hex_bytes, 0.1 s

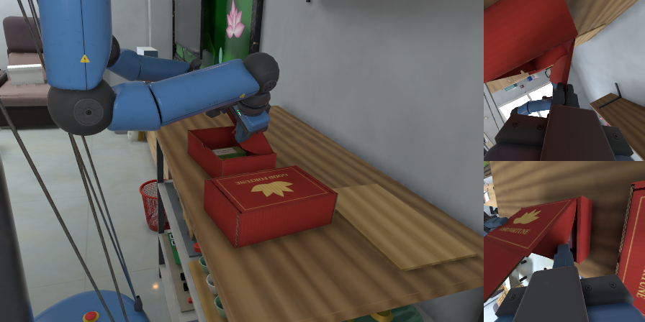R 22 298 845, -9 79 60, 53 55 -65, 0. L -31 284 1054, 54 24 -81, 74 -58 33, 7. Base. Camera 431, 3 39 92, 100 -7 0

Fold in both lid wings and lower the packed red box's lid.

7F583676F800800800FFE7FA7CD80C7E781C8B0FFE800800800
